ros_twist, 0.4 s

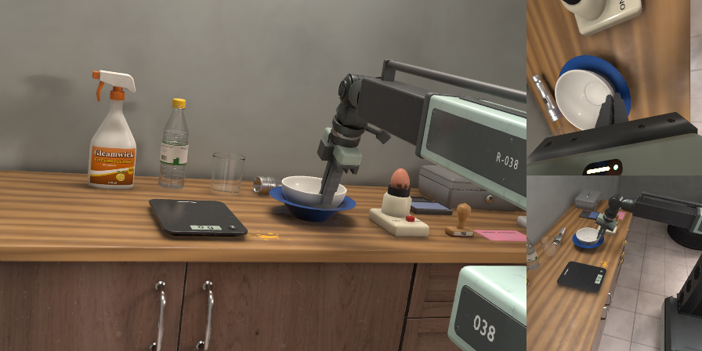R -23 -864 68, 0 -32 -95, -1 95 -32, 4. Camera 606 487 439, -33 -92 -22, -94 30 12

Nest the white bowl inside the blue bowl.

twist: {linear: {x: 0.000, y: 0.000, z: -0.001}, angular: {x: 0.01, y: 0.00, z: 0.00}}
gripper: {position: 0.028}
